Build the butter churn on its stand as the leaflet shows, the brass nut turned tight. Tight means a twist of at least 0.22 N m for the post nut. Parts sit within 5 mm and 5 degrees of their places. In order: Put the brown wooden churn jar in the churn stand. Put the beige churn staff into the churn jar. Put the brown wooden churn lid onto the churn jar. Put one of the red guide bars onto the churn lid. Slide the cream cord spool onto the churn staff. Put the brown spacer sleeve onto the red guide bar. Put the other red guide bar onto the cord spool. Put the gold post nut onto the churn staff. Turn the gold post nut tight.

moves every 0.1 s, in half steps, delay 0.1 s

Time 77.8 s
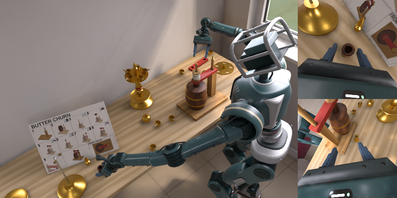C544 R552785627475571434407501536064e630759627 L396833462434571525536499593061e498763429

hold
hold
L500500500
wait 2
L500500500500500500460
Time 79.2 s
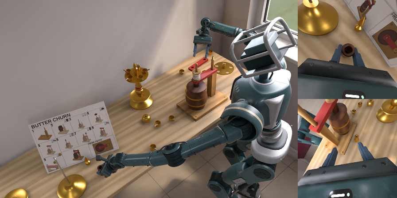C544 R552785627475571434407501536064e630759627 L396833462434571525536500593032e498765431

L500446500
L501452502
L502470499
L500488500
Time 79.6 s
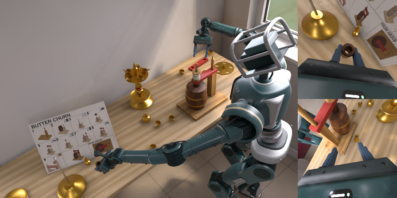C544 R552785627475571434407501536064e630759627 L396823463434571525536500593032e498758427

hold
hold
hold
B497497505
B492491513
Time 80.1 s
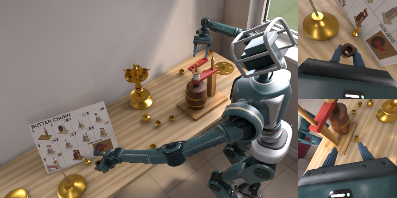C544 R552785627475571434407501536064e630759627 L396822462434571525536500593032e499757426

B486484524
B481477533
B476472541
B472467546
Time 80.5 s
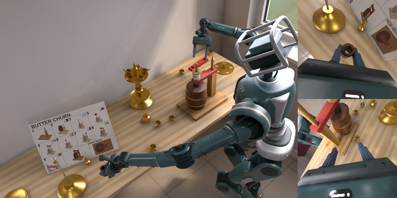C544 R551785625479571433405501530064e629759631 L405823452433571521530500595032e510757422

B470464551
B469462553
B469462554
B470463553
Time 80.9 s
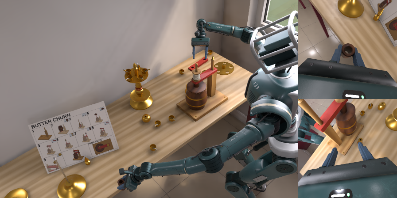C544 R551785622488571431402501518064e627759639 L427822432431571513518500598032e539757415

B472466550
B475470544
B479474537
B483480529
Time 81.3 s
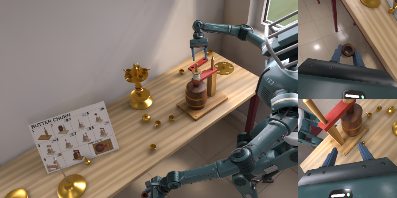C544 R550785619499571430400501502064e624759646 L460822411429571501502500600032e569757412

B488487520
B494494510
hold
hold
